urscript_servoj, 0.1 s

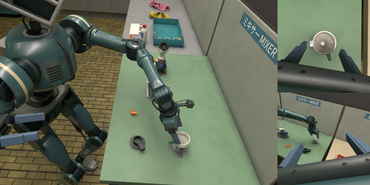R joints 1 37 67 138 -70 85 -36, 305 -334 357, 79 61 -7, 58 -70 42, 110. L joints 88 2 -94 54 -113 73 65, 650 3 101, 45 5 -89, 13 -99 0, 84. Torso joints 386. Base. Camera 648 -553 775, -24 71 -66, 93 36 5
servoj([0.0235, 0.6383, 1.1660, 2.4159, -1.2266, 1.4771, -0.6221]) # right
rq_move(0) # right
servoj([1.5423, 0.0288, -1.6473, 0.9497, -1.9665, 1.2695, 1.1302]) # left
rq_move(61) # left
set_torso([0.386])
set_base([0.000, 0.000, 0.0000])

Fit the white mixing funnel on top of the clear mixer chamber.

servoj([1.5034, -0.0248, -1.6566, 0.8247, -1.9758, 1.2258, 1.1011]) # left
set_base([0.000, 0.000, -0.0003])
